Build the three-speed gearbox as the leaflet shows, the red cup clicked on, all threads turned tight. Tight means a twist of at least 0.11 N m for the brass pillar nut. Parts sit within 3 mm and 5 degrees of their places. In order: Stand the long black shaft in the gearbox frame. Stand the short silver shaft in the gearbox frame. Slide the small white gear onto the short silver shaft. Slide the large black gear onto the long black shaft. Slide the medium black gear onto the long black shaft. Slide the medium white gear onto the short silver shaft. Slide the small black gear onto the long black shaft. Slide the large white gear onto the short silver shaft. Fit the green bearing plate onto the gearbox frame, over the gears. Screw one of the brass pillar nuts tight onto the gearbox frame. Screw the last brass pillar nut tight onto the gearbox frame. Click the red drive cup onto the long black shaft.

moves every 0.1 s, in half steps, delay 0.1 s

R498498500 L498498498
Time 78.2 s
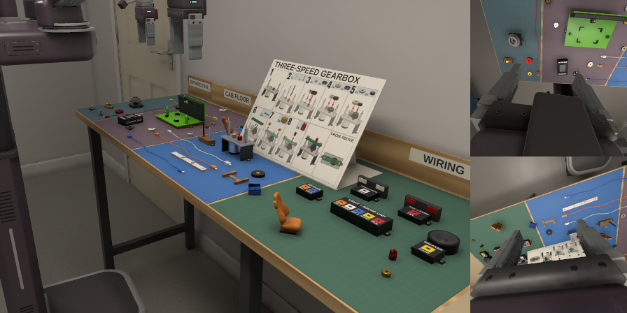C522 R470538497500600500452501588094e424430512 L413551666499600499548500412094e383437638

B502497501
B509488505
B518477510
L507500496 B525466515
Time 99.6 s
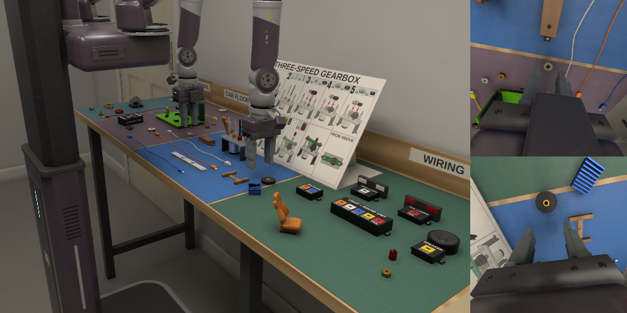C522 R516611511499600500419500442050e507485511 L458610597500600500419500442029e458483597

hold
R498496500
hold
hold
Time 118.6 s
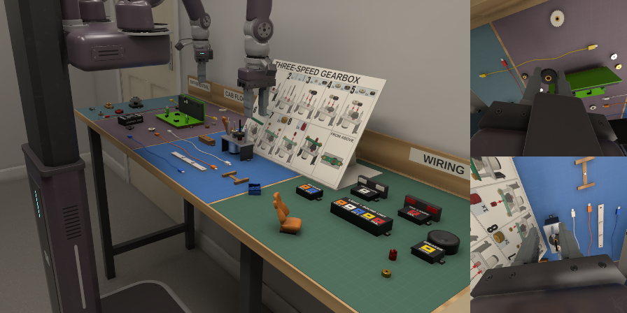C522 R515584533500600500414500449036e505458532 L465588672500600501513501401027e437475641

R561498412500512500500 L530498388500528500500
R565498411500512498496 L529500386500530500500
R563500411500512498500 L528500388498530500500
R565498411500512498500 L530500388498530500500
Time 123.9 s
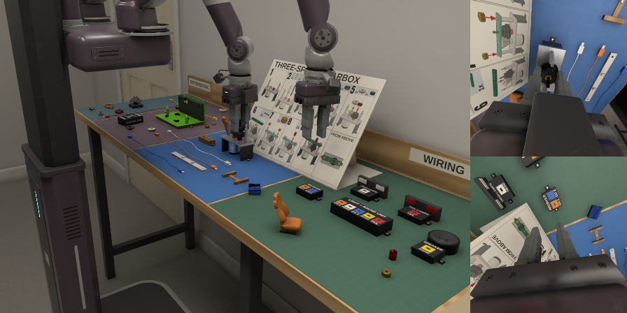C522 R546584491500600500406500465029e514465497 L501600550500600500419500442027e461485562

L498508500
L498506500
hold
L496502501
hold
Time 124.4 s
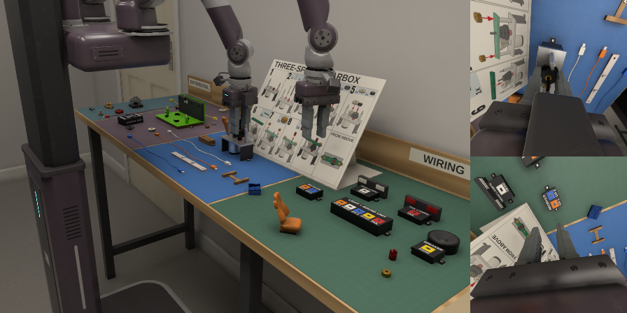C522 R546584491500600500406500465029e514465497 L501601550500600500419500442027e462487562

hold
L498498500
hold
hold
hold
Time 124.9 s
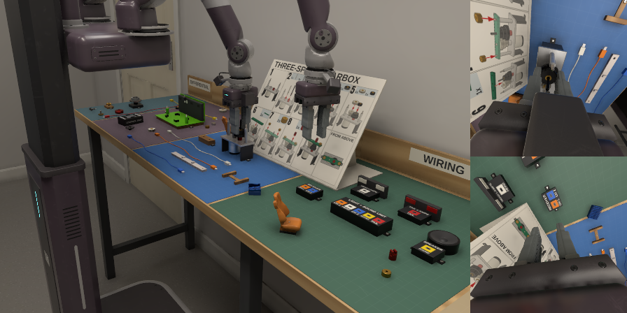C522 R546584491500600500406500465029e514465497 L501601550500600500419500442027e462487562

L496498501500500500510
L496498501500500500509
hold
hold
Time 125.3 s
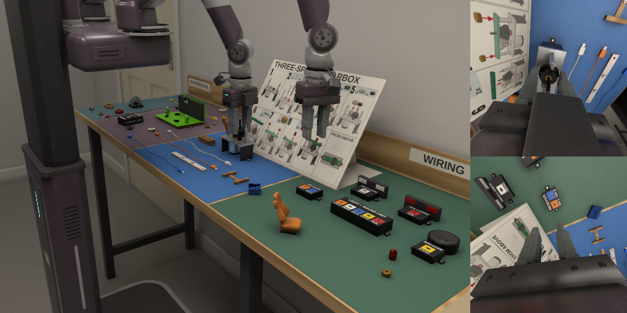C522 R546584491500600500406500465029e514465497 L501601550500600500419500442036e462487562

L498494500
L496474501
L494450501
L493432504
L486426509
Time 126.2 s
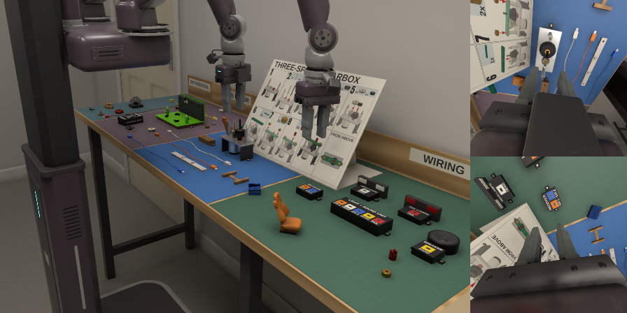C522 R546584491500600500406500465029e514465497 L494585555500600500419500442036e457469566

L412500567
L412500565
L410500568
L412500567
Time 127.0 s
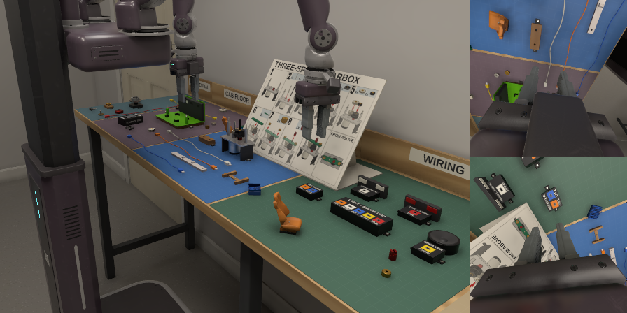C522 R546584491500600500406500465029e514465497 L458585582501600500419501442036e448458583

L412500569
L410502568
L412504569
L414510567
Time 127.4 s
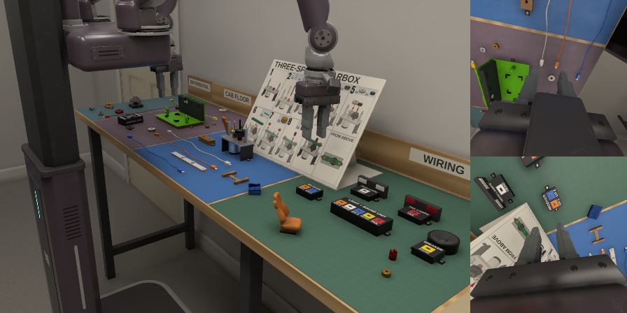C522 R546584491500600500406500465029e514465497 L440585597501600499419500442036e444458598

L428532556
L445556542504500501503
L468582525
L486594511
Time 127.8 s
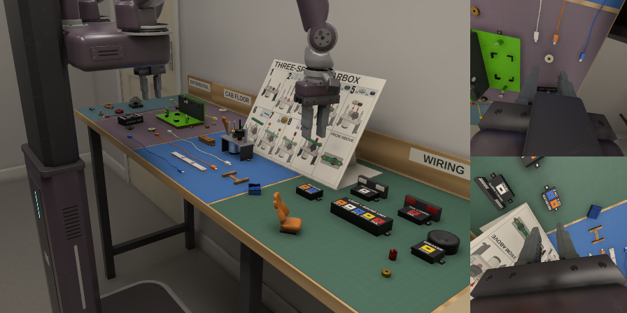C522 R546584491500600500406500465029e514465497 L425592608501600499419500442039e438467618

L495586503
L496564501
L496536501
hold
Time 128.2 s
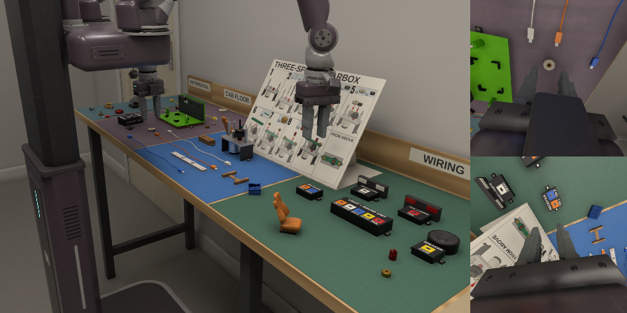C522 R546584491500600500406500465029e514465497 L423609609500600500419500442039e441486622

L498500500
hold
hold
hold
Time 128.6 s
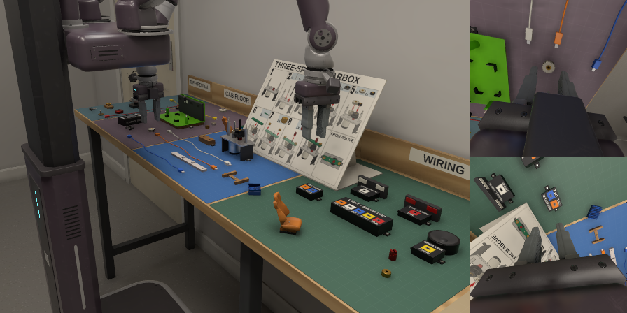C522 R546584491500600500406500465029e514465497 L423611609500600501419501442039e442488622

hold
L498500502
hold
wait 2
L498516498498500500500
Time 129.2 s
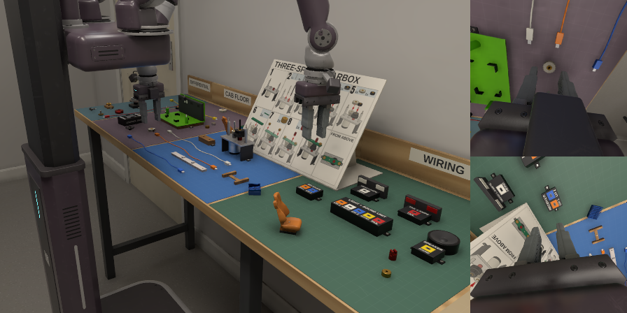C522 R546584491500600500406500465029e514465497 L423611609500600501419501442039e442488623

L497534496
L496538499
L498534498
L498520500
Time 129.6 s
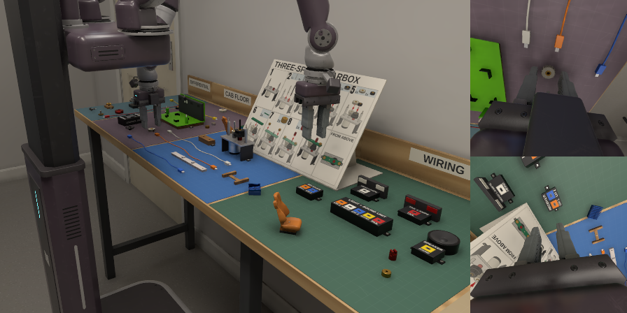C522 R546584491500600500406500465029e514465497 L423617609500600500419500442039e442494623

L498506500
hold
L498498500500500500479
hold
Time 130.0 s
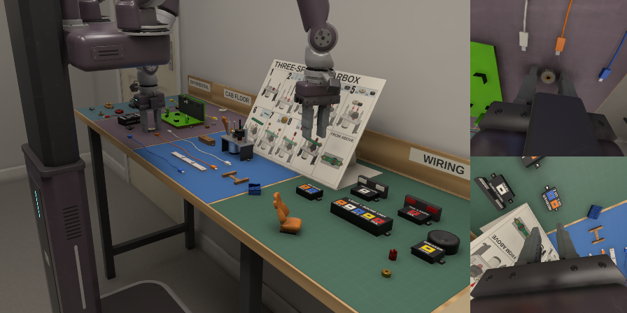C522 R546584491500600500406500465029e514465497 L423619609500600500419500442039e442496623

hold
hold
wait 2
L496474501
L496446501
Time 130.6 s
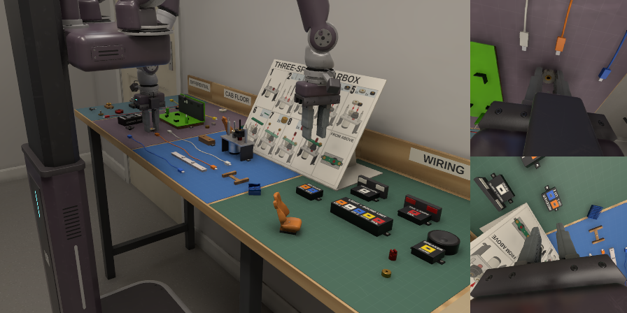C522 R546584491500600500406500465029e514465497 L423619609500600500419500442023e442496623

L498420498
L500404498
L508400490
L521408481
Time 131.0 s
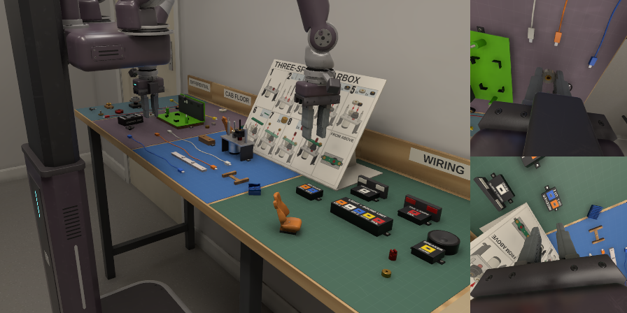C522 R546584491500600500406500465029e514465497 L424604609500600500419500442023e441480621

L544430464
L563454450
L578476441
L583490436498502498500
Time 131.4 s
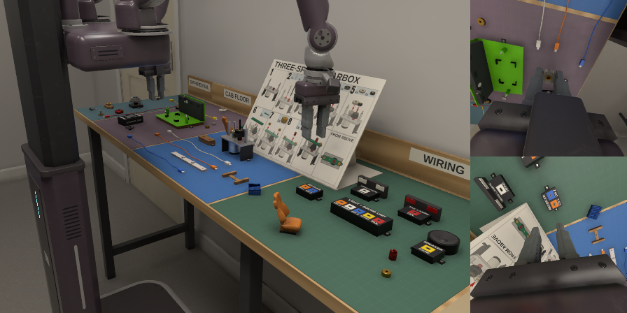C522 R546584491500600500406500465029e514465497 L432589602499600501419500442023e443462606

L583498436
L581498438
L576498441
L569498449
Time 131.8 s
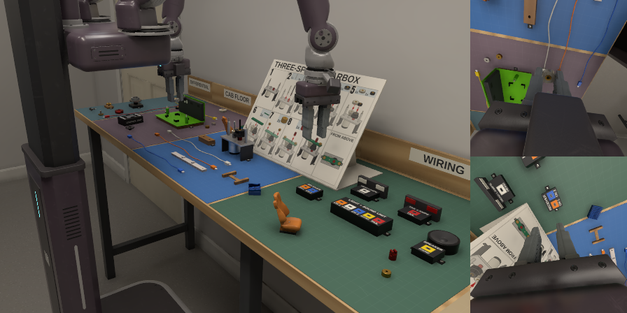C522 R546584491500600500406500465029e514465497 L450588589499600501418500442023e448460589

L569498449
L576498441
L581498436
L582498434498500498500
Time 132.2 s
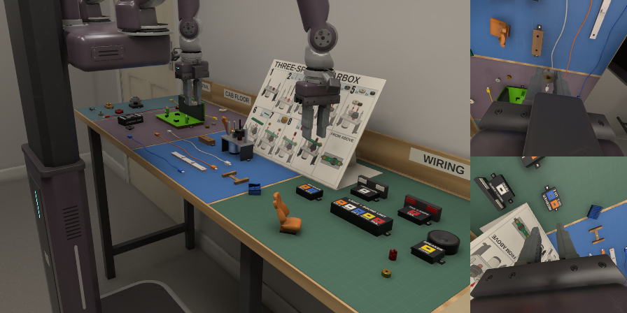C522 R546584491500600500406500465029e514465497 L466588578500600500418500442023e452462579

L582498434
L581496436
L579496439
L571498446
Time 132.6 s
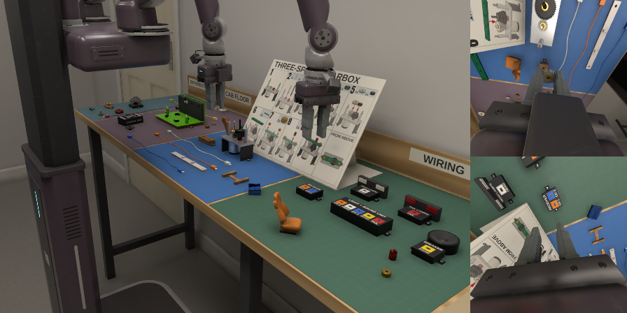C522 R546584491500600500406500465029e514465497 L484587564500600500418500442023e455466571

L553508458
L528522476
L510524490
L502514498
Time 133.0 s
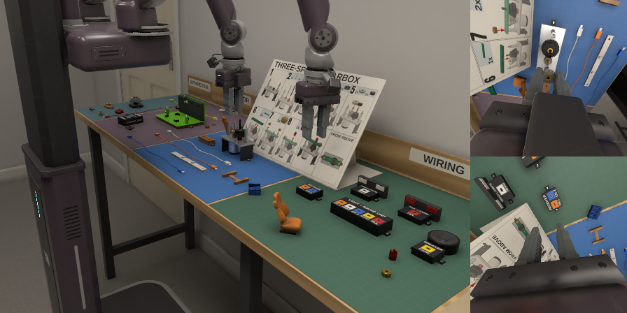C522 R546584491500600500406500465029e514465497 L496590555500600500418500442023e459474566

hold
hold
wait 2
L496498501
hold
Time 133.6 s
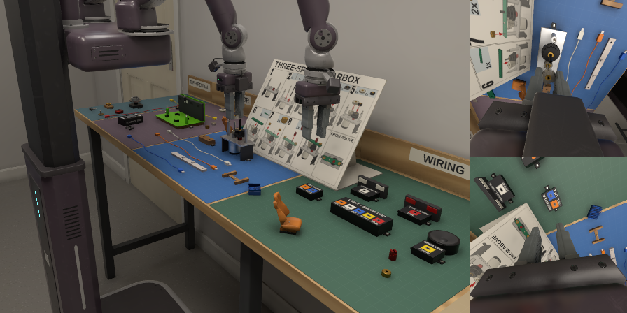C522 R546584491500600500406500465029e514465497 L497592555500600500418500442023e459476566

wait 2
L498502500
L498506500
L498510500
L498510500
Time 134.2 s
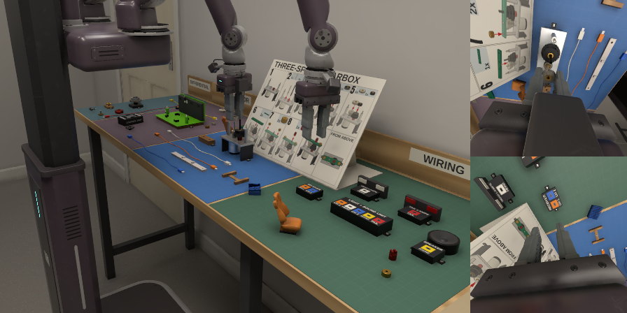C522 R546584491500600500406500465029e514465497 L497593555500600500418500442023e460476566

L496510501
L496510501
L496510501
L498508500
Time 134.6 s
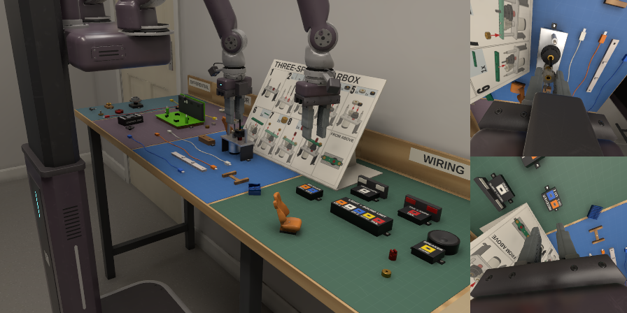C522 R546584491500600500406500465029e514465497 L497596555500600500418500442023e460479565

L498508500
L498510500
L496510501
L496508501
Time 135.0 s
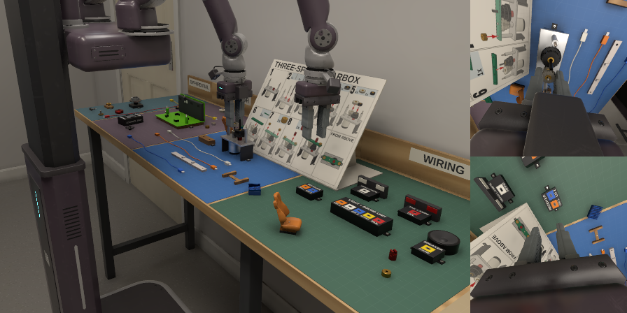C522 R546584491500600500406500465029e514465497 L497598555500600500418500442023e461481565

L496508501
L498510500
L498510500
L498510500
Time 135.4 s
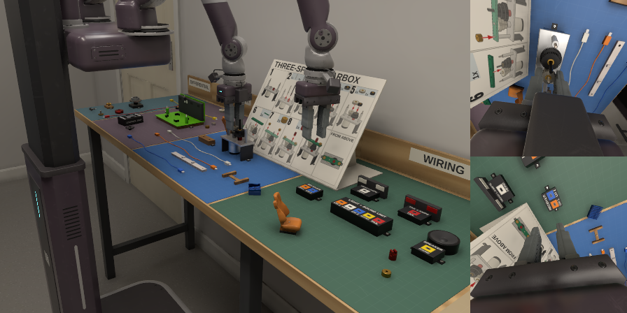C522 R546584491500600500406500465029e514465497 L497600555500600500418500442023e461483565

L498506500
hold
hold
L498498500
hold
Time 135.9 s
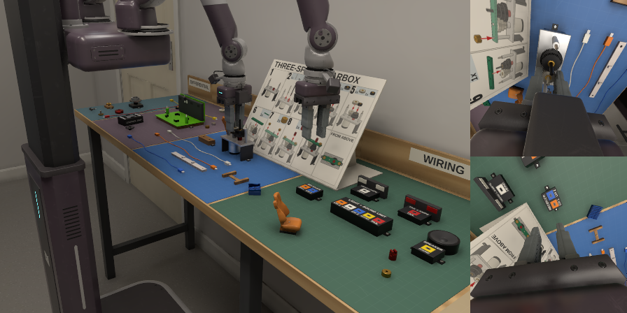C522 R546584491500600500406500465029e514465497 L497601555500600500418500442023e461484565

hold
hold
L498498500500500500510
L498498500500500500509
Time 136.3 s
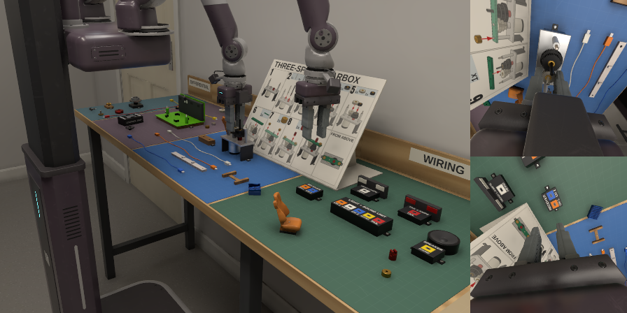C522 R546584491500600500406500465029e514465497 L497601555500600500418500442023e461484565

hold
hold
L496494501
L494474501
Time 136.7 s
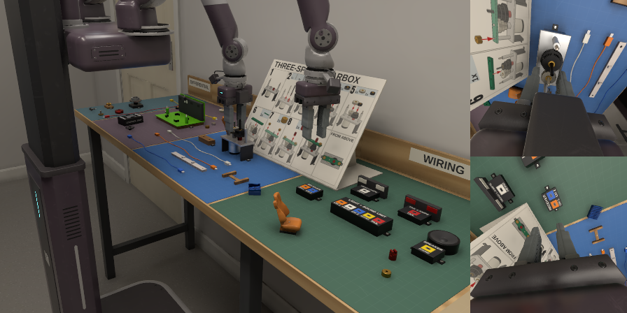C522 R546584491500600500406500465029e514465497 L497601555500600500418500442032e462484565

L494450501
L495432505
L491426514
L480446539
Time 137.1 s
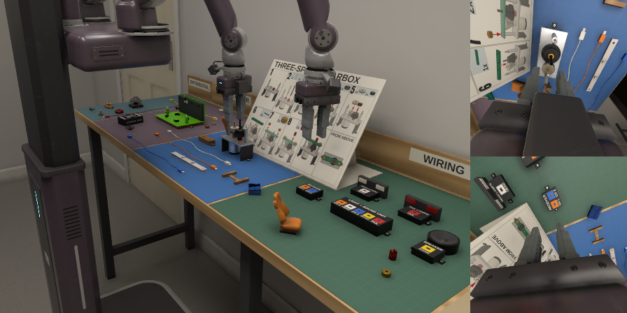C522 R546584491500600500406500465029e514465497 L497592556500600500418500442032e459476566

L470472563
L462490583
L457498597
L452500602
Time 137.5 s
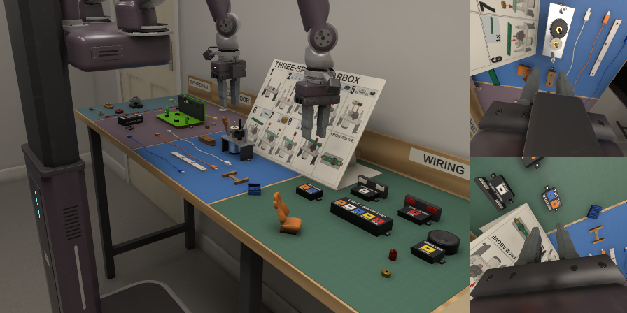C522 R546584491500600500406500465029e514465497 L491584567500600499418500442032e456466574

L452498602
L452498602
L454500602
L454500602
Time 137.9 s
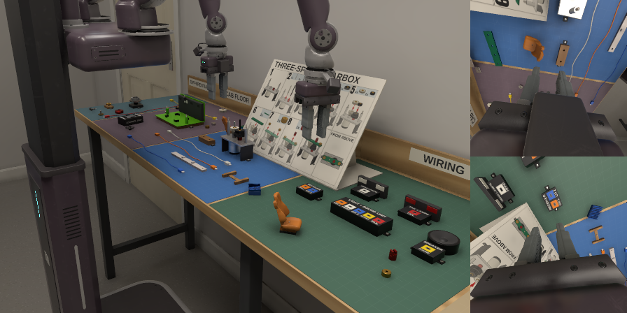C522 R546584491500600500406500465029e514465497 L482584589500600499418499442032e454462588

L452500602504500501500
L452498602
L452498604
L452500602
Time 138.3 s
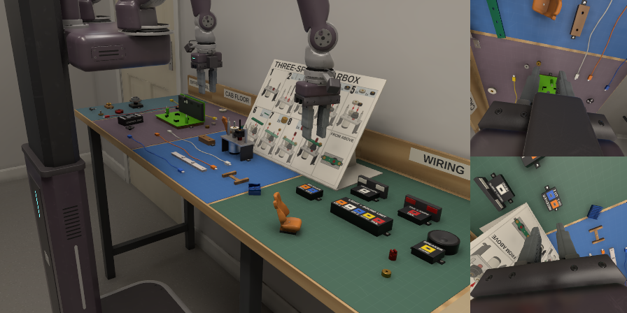C522 R546584491500600500406500465029e514465497 L472584610500600499418500442032e449461603

L452500602
L452500604
L454498604502500502503
L452498602
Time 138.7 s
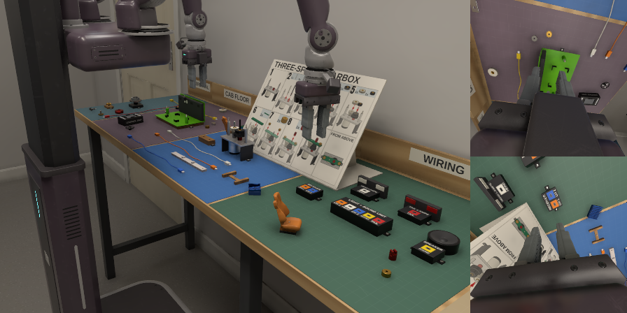C522 R546584491500600500406500465029e514465496 L463584631500600499418500442032e442461619

L452500602
L452500604
L452498604
L452498602
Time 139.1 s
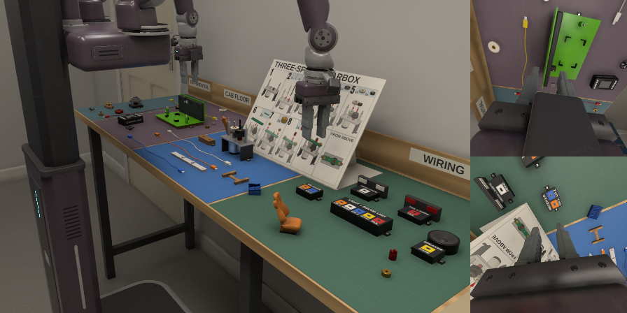C522 R546584491500600500406500465029e514465496 L453584652500600499418500442035e434463632

L452500602
L452502604
L455508597
L462530583
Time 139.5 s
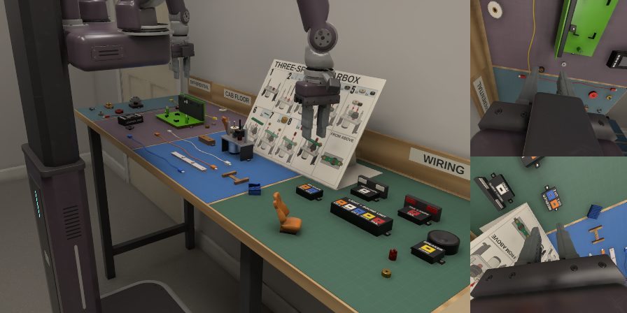C522 R546584491500600500406500465029e514465496 L443585674500600499418500442035e425467643

L471556565
L481582537
L491594516
L497586505
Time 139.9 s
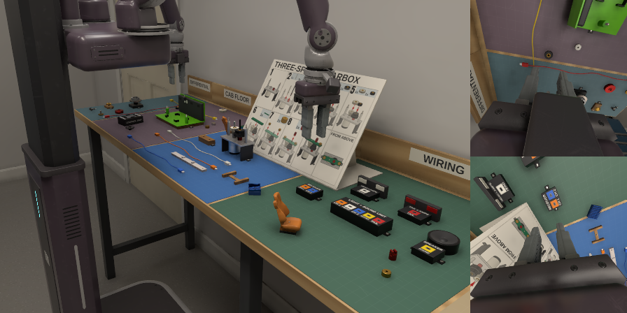C522 R546584491500600500406500465029e514465496 L437596687500600499418499442035e421480652

L498564500
L500536498
L500512500502498500500
hold
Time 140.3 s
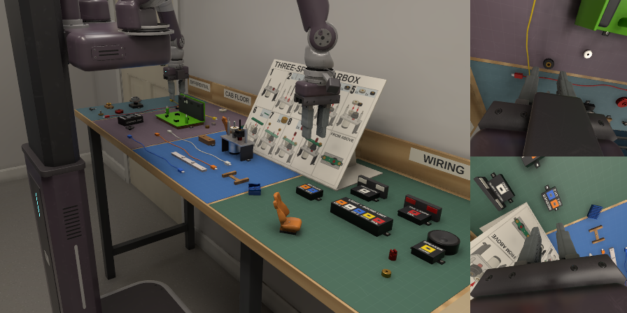C522 R546584491500600500406500465029e514465496 L437610688500600499418499442035e421493654

hold
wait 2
L498500498
L500500498
hold
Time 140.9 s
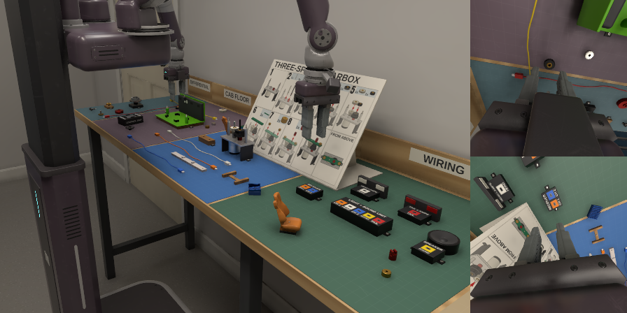C522 R546584491500600500406500465029e514465496 L437610688500600500419500442035e421493654

hold
L498498498
hold
L499508496
L501528494
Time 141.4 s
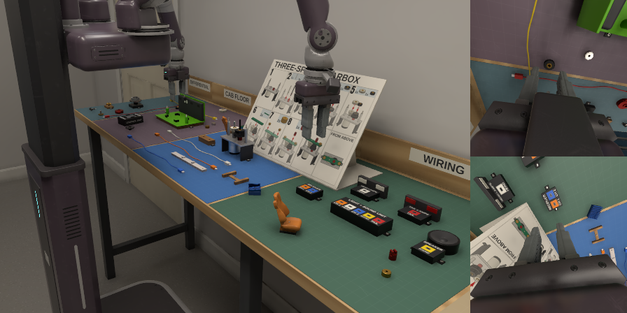C522 R546584491500600500406500465029e514465496 L437610688500600500419500442035e421493654

L500540492
L501542494
L500532498
hold
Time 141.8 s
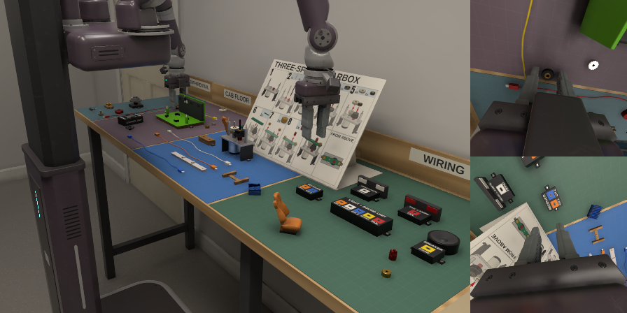C522 R546584491500600500406500465029e514465496 L438619686500600499419499442035e422500654

hold
L498498498502500500500
L500500498502500500480
hold
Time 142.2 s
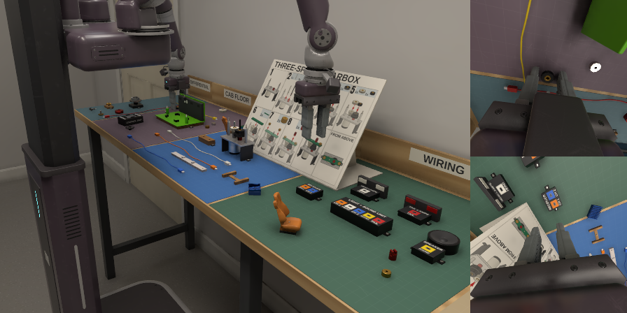C522 R546584491500600500406500465029e514465496 L438620686500600500419500441035e422502654

hold
hold
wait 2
L498472500
L498444498
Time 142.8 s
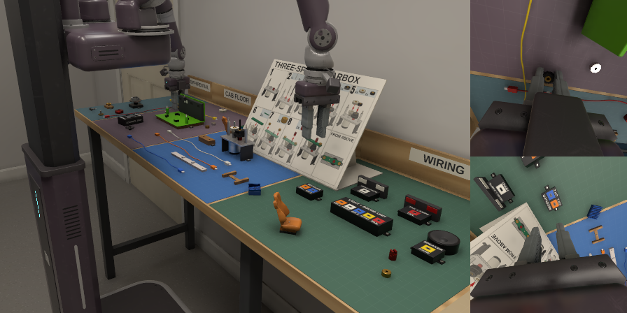C522 R546584491500600500406500465029e514465496 L438620686500600501419500442020e422502654

L498416498
L497402495
L501396485
L506404470
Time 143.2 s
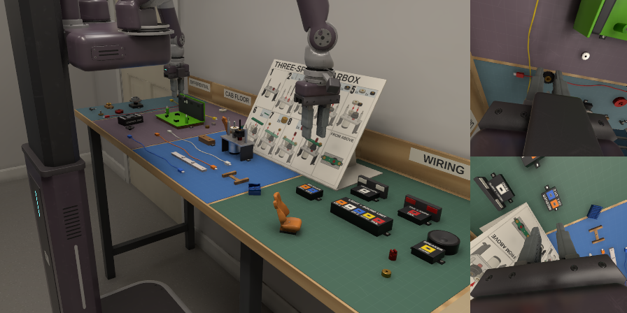C522 R546584491500600500406500465029e514465496 L438604686500600501419501442020e422487653

L513428444
L520452420
L525476403
L528492398
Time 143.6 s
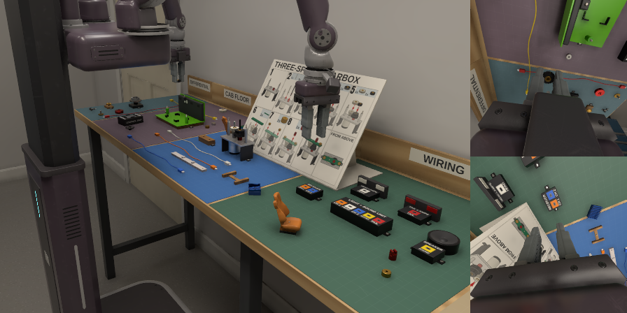C522 R546584491500600500406500465029e514465496 L441589675500600501419501442020e424470645

L529500394498500498500
L527500394
L527500396
L527500396
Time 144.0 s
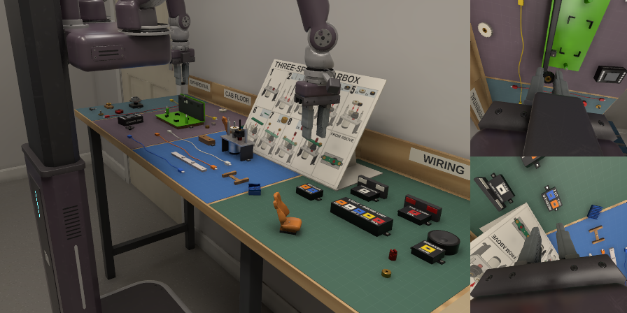C522 R546584491500600500406500465029e514465497 L447588654500600501419501442020e431464634

L527500394
L525500395498502498500
L525500395
L525500397
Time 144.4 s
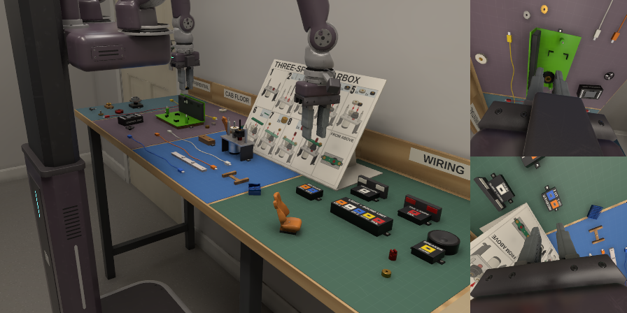C522 R546584491500600500406500465029e514465497 L453588632500600501419501442020e439462622

L521500414
L515500436
L507500466
L500500488498500500500
